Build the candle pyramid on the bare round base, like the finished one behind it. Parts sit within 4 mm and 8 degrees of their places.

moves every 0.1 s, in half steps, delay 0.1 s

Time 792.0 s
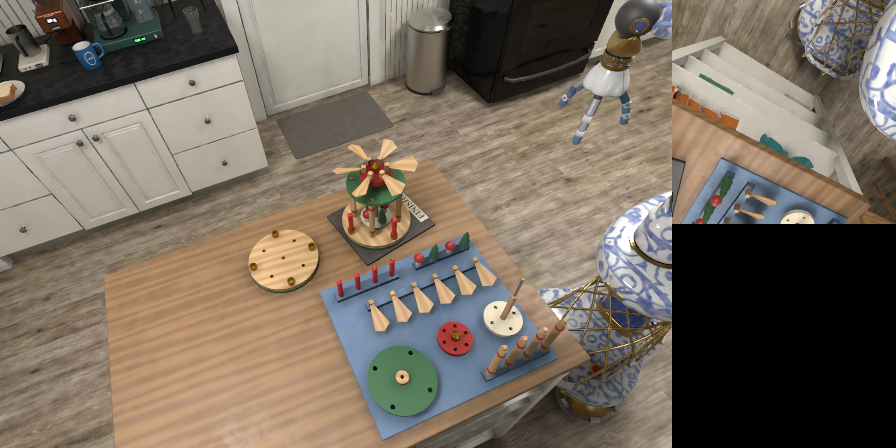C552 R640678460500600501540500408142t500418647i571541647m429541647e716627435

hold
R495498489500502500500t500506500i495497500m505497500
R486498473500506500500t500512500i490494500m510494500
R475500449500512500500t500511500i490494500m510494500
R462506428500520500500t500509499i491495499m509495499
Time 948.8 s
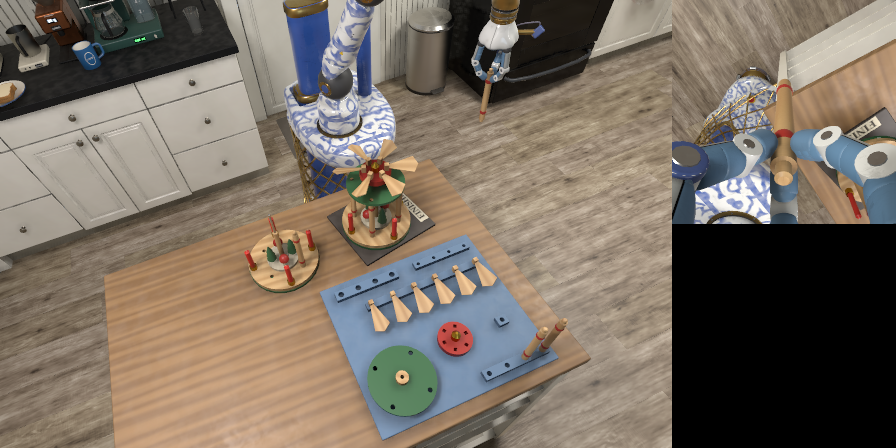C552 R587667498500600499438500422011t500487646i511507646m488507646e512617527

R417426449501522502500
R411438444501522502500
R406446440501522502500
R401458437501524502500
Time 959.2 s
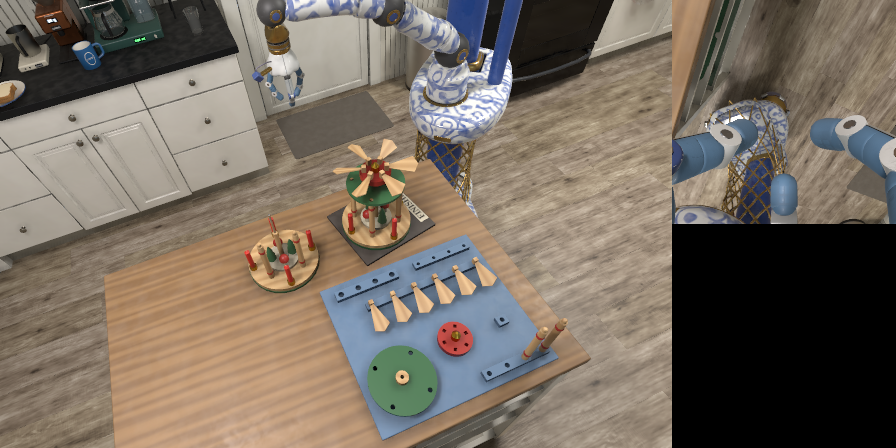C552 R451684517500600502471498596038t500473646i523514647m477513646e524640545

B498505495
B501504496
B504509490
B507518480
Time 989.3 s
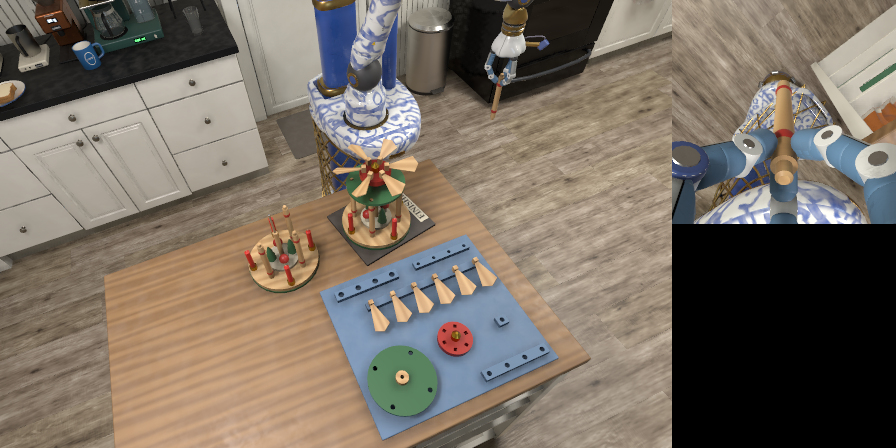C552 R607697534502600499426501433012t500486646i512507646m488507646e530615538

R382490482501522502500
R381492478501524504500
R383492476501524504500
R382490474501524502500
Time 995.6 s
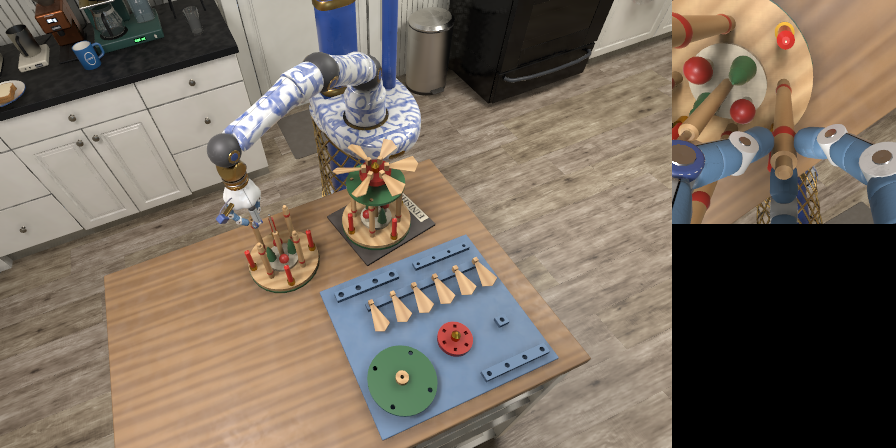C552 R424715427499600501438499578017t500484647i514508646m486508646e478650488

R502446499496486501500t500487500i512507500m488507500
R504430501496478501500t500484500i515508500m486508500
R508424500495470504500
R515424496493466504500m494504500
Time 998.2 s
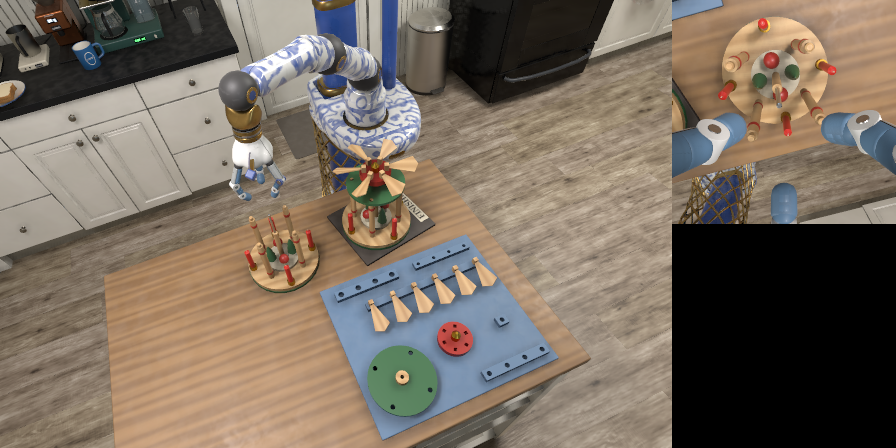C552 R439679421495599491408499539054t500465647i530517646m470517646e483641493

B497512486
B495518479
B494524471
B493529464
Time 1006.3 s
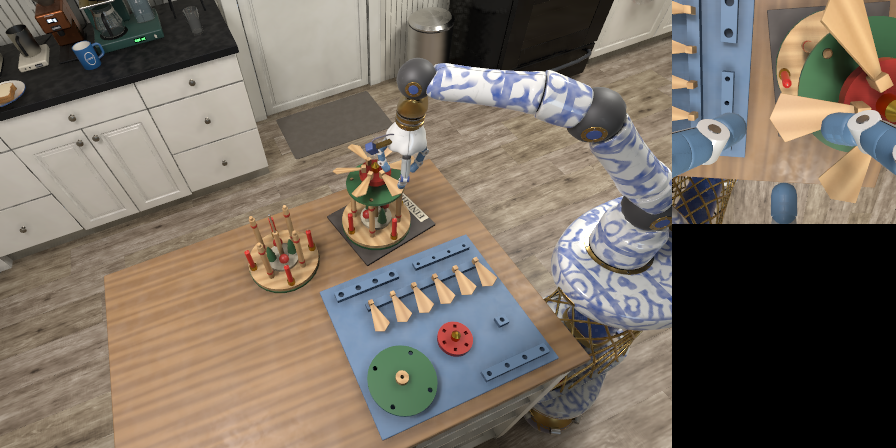C552 R523682426492600502500498600054t500465647i530517646m470517646e607630405

R491520390498464501500
R494522393498464499500
R493522396498464499500
R492524398498464501500
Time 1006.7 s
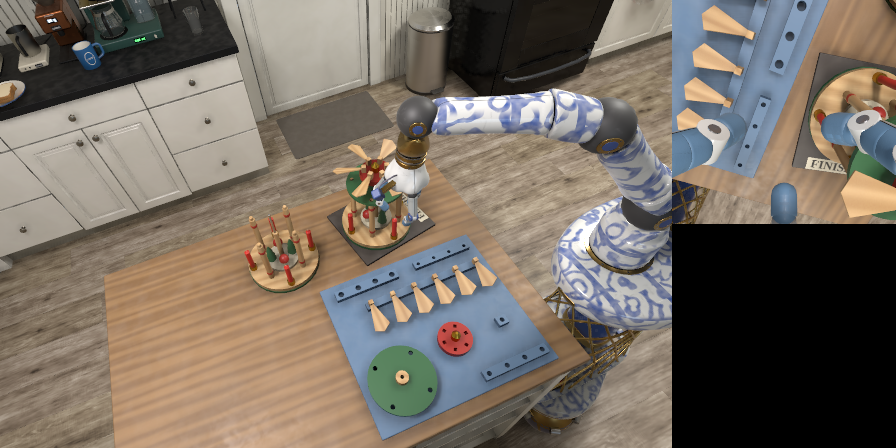C552 R521686403493600499474499596054t500465647i530517646m470517646e607630397

R492524398498464501500
R493528396498464501500
R493532396498464501500
R493536398498464501500
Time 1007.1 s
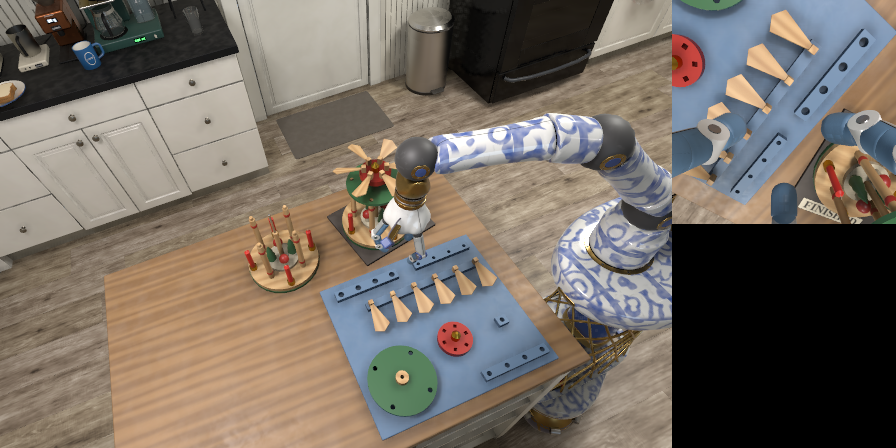C552 R519692381493600497449499586054t500465647i530517646m470517646e604633390

R493542398498464501500
R492550398499464502500
R492556400497466503500
R493562404497468503500
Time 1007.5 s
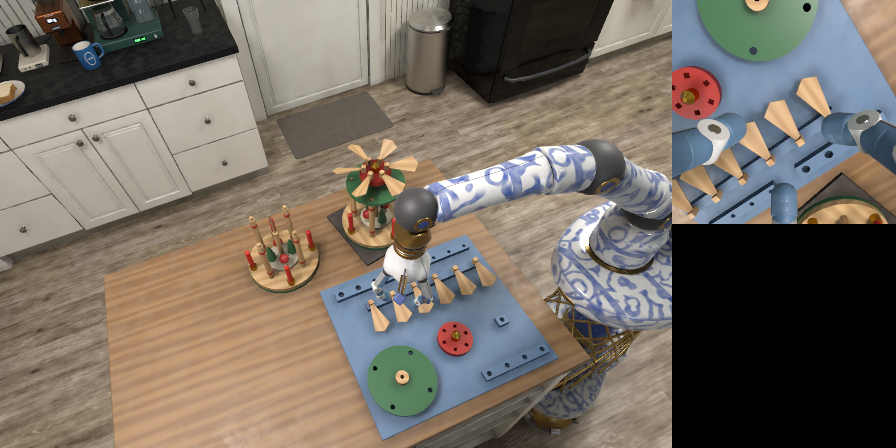C552 R517701358494600495428500569054t500465647i530517646m470517646e600640382

R493572410496468501500
R494584421498470501500
R493592433499472502500
R496594451497476503500
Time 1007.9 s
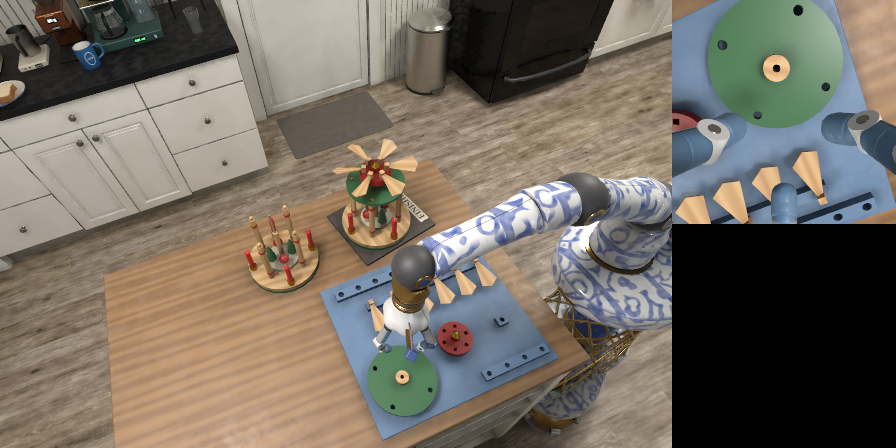C552 R516717339496600492413500550054t500465647i530517646m470517646e594652374

R497590468497480503500
R497574484499488502500
R498552494
R500526500
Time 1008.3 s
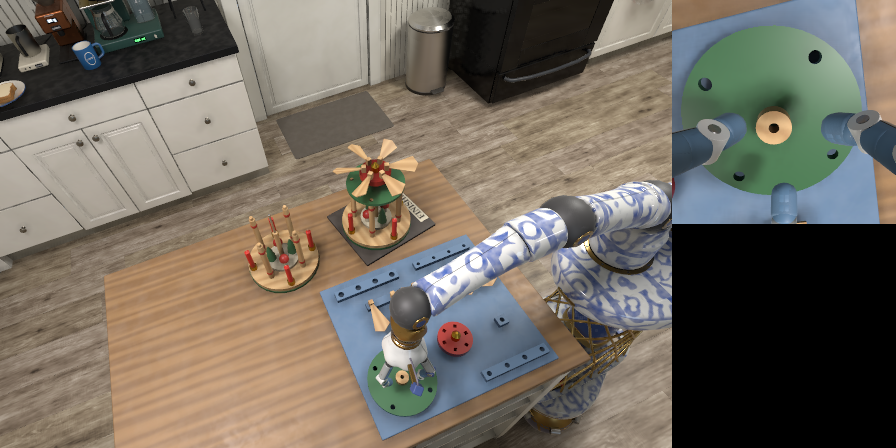C552 R515736331496599490407499537054t500465647i530517646m470517646e591660370

hold
R500498500
hold
hold
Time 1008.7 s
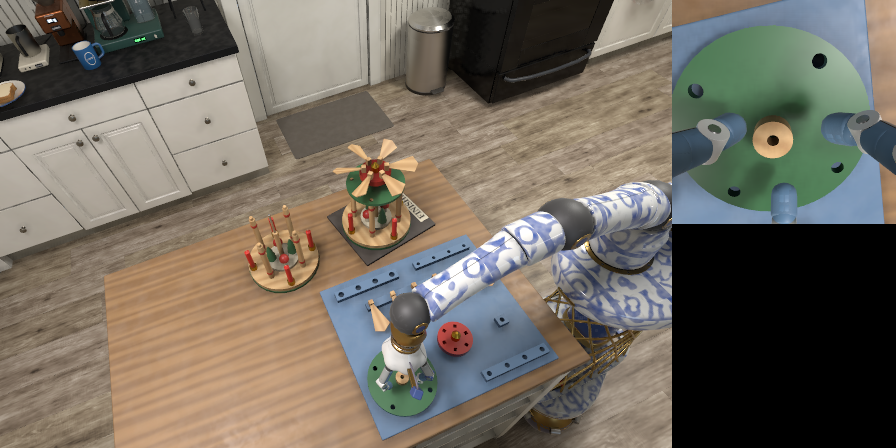C552 R515739331495599490407499537054t500465647i530517646m470517646e591661370

hold
R506514507500498500500t500505500i496498500m504498500
R509528510
R507534508501500498500t500505500i496498500m504498500
R503530503t500505500i496498500m504497500
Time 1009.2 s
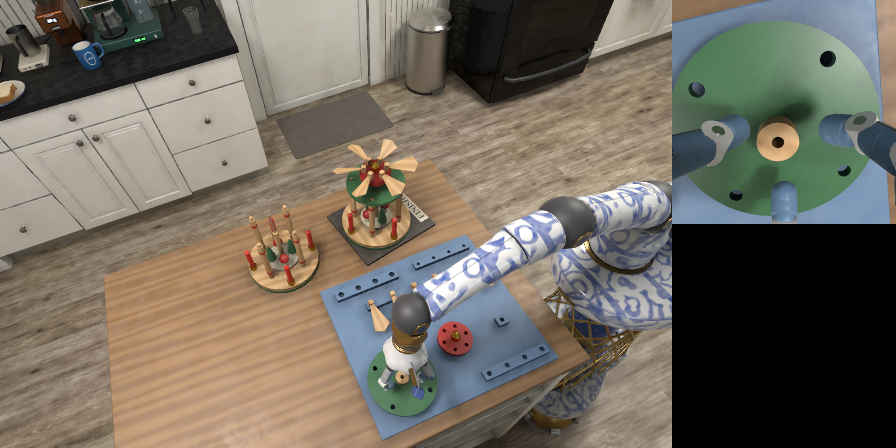C552 R516742332495599490407499536048t500469647i528516646m472516646e591660370

R501520502500500500500t500505500i496498500m504497500
Rt500505500i496497500m504497500
Rt500505500i496497500m504498500
Rt500505500i496497500m503498500
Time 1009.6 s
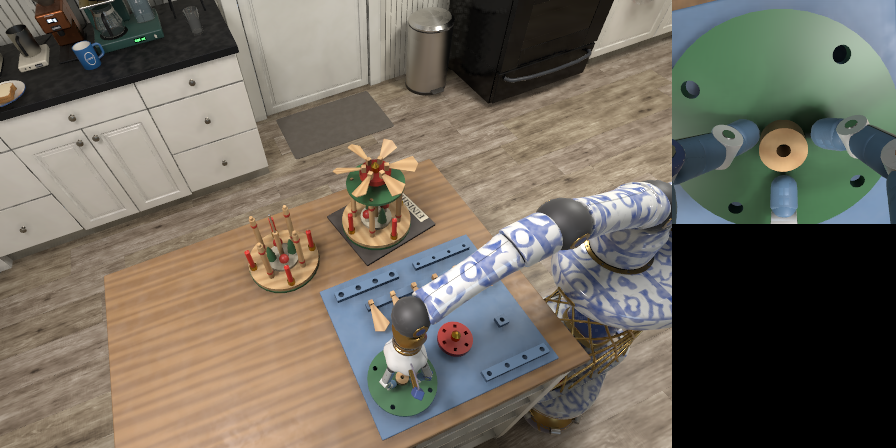C552 R516746333496599491407499536037t500475646i523514646m477513646e591661370

Rt500505500i496498500m503498500
Rt500499500i496498500m503498501
Ri499500500m503498501
Rm503498501
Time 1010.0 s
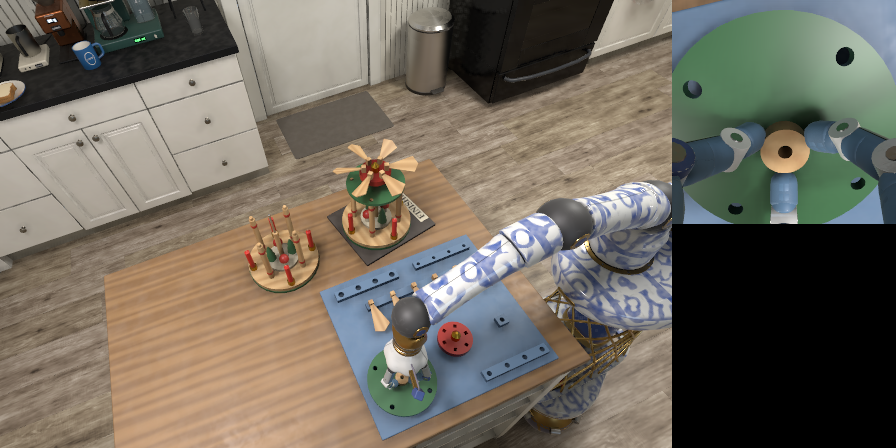C552 R516746332496599491407499536029t500477647i520511647m481511646e591661370

Rm504498501
Rm504498500
Rm505498500
Rt500501500m501500500
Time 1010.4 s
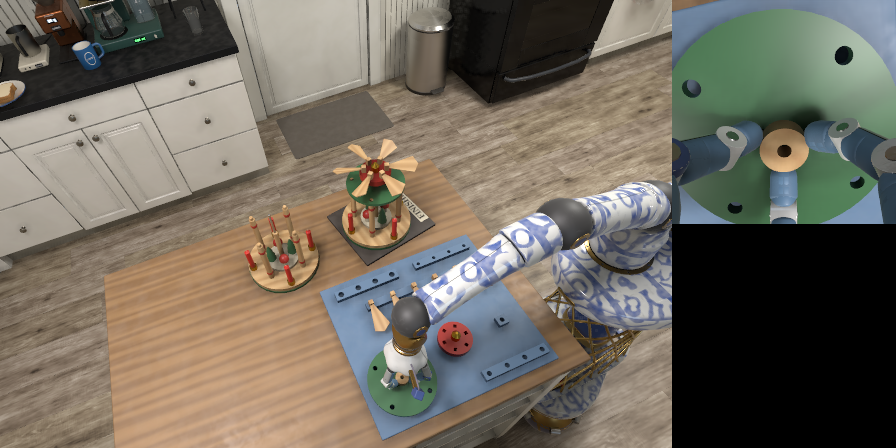C552 R516746333496599491407499536027t500476647i520512647m485508647e591661370

Rt500505498i493496497m505497497
Rt500509497i488493495m510494495
Rt500511496i485491493m514492493
Rt500510496i486492493m513493493
hold
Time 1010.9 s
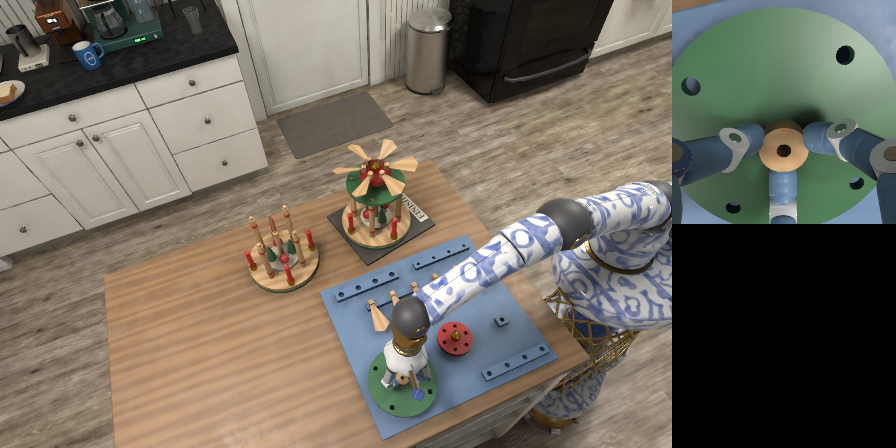C552 R516746332496599491407500536024t500478646i519511646m486507646e591662370

hold
R500480500m512494493
R502456501
R512430507
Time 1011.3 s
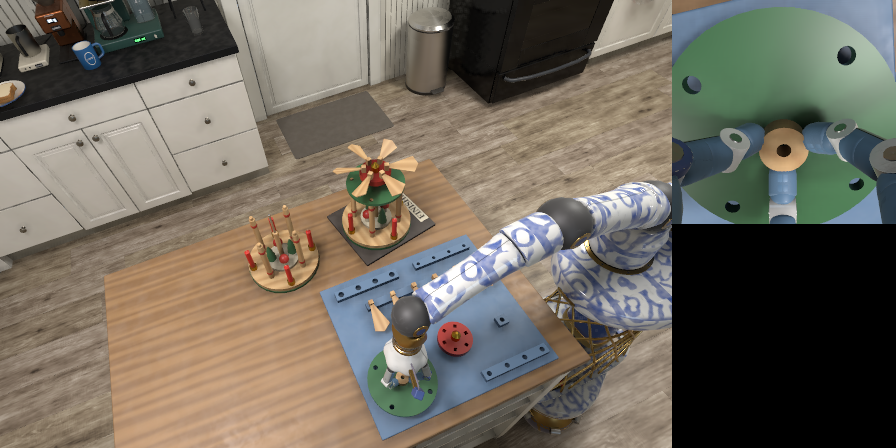C552 R516743332496599491407499536023t500479646i519511646m486507646e591661370

R522414512
R529404514
R534402515
R534402517
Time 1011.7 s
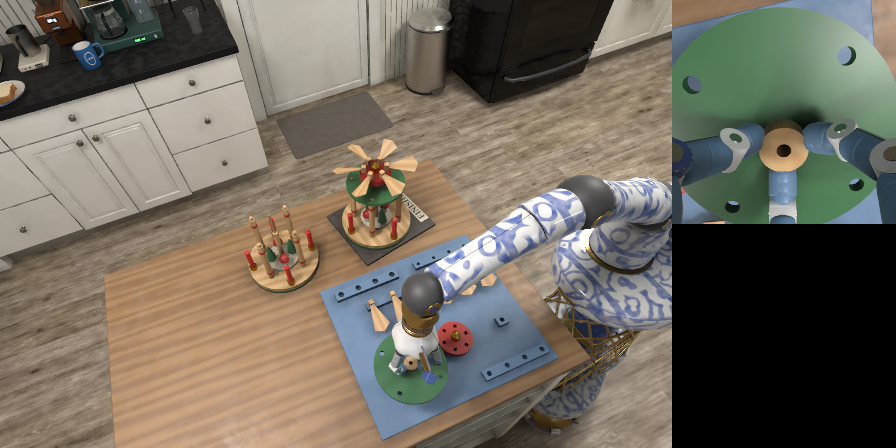C552 R521725335495599490407499536023t500479646i519511646m486507646e596650372

R534402517m513495494
R534402517
R535402519
R535402519
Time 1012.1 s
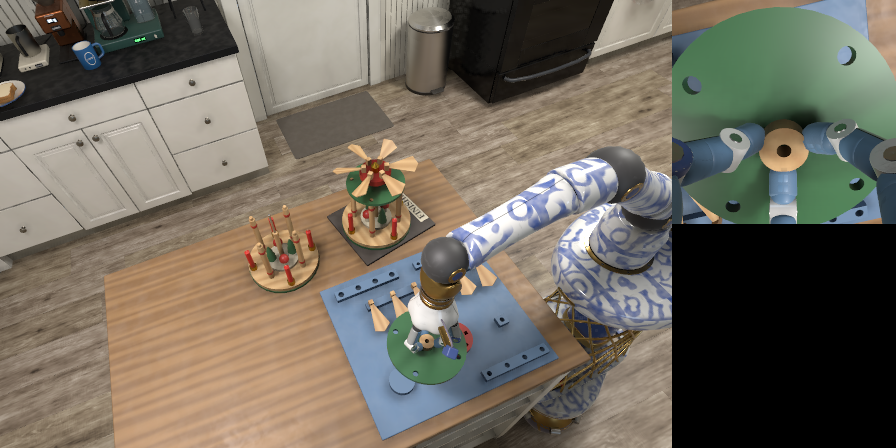C552 R528704338495599490407499536023t500479646i519511646m486507646e605637376

R532402518
R532404516
R532408516
R525426514
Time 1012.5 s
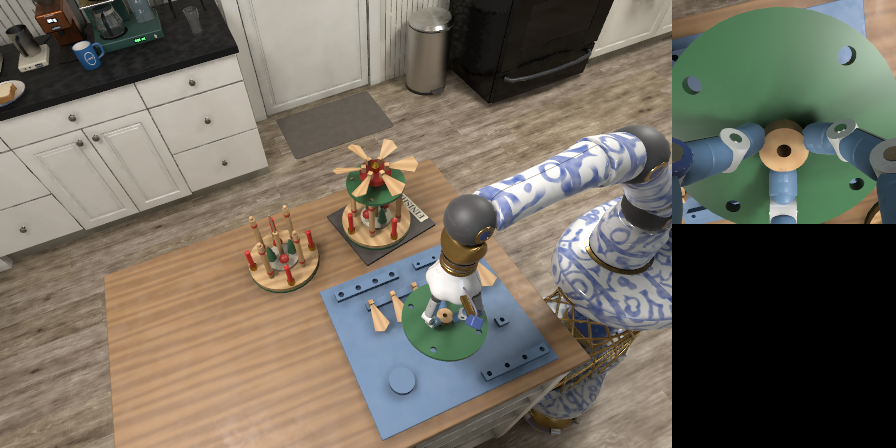C552 R535684342495599490407499536023t500479646i519511646m486507646e612630380

R517450510
R507476504
hold
R500498500
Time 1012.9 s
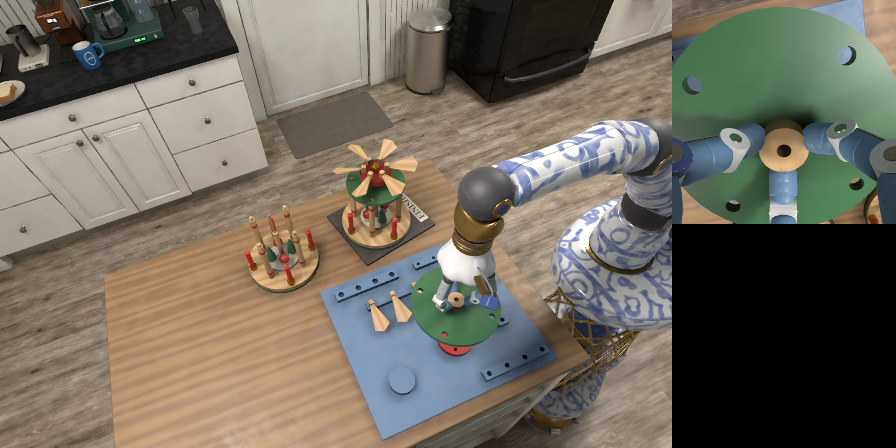C552 R539675343496599490407499536023t500479646i519511646m486507646e615627381

hold
hold
B499498501
B498496502
R501500502500498500500 B497492504
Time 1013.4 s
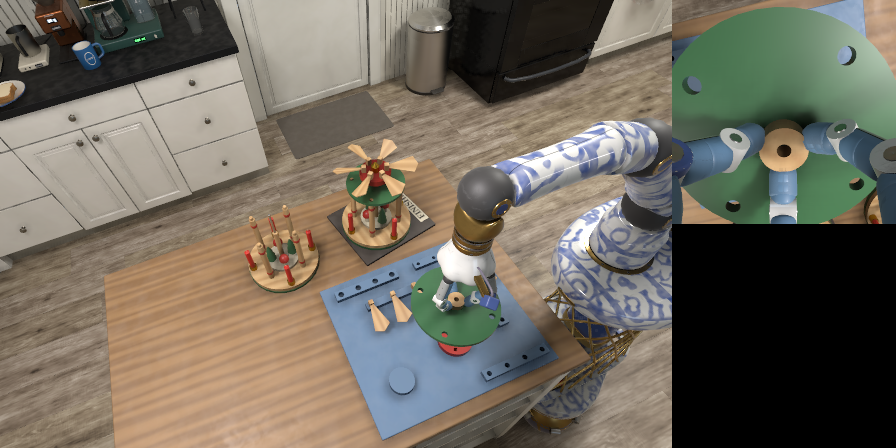C552 R539675343496599491407500536023t500479646i519511646m486507646e615627382

B497489506
B495486509
B494483510
B493479511
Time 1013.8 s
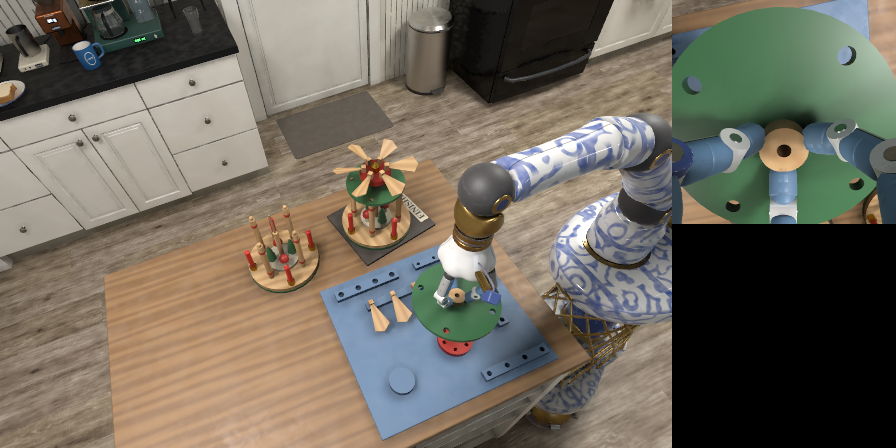C552 R539675346496599491406500534023t500479646i519511646m486507646e615627385

B492476513
B491474515
B490471517
B489468518
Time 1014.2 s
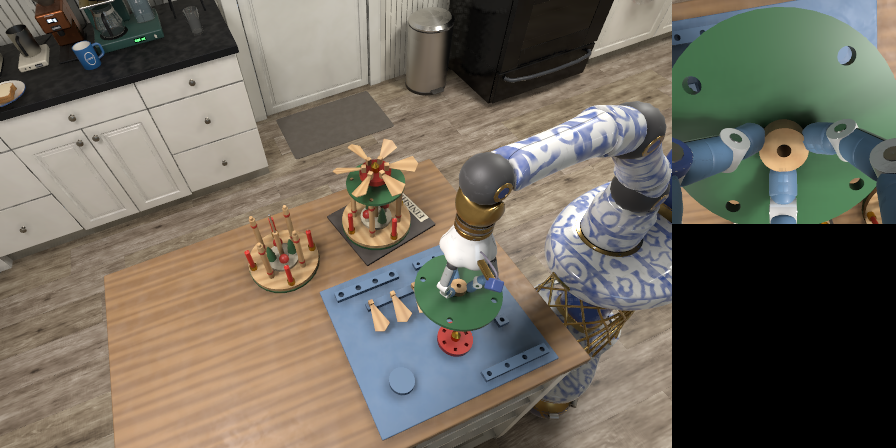C552 R541675351497599490405500530023t500479646i519511646m486507646e615627393

B488465519
Rm513496494 B488463520
B487461522
B486459523
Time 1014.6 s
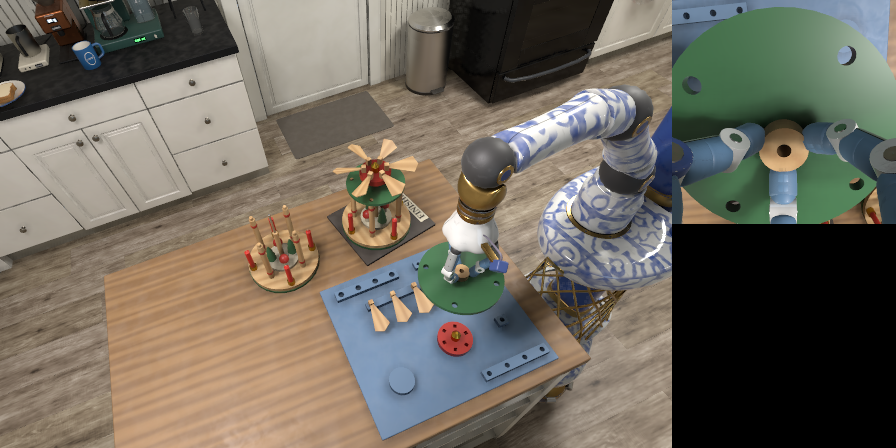C552 R544675359497599490403499525023t500479646i519511646m486507646e615627405

B485456525
B485454526
B484453527
B484451527
